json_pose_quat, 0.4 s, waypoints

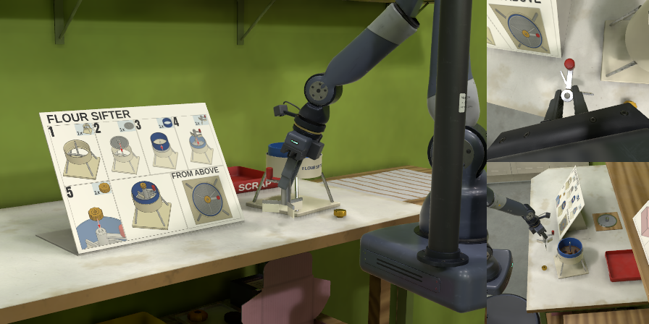R 352 223 103, 30 21 -93, 60 -80 1, 20. Base. Camera -968 1071 408, 86 -48 -16, -49 -87 1
{"arm": {"position": [0.352, 0.223, 0.103], "rotation": [0.055, -0.932, -0.312, -0.178], "gripper": 0.020}, "base": [0.000, 0.000, 0.000]}

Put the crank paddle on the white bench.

{"arm": {"position": [0.352, 0.223, 0.088], "rotation": [0.057, -0.928, -0.323, -0.177], "gripper": 0.000}}
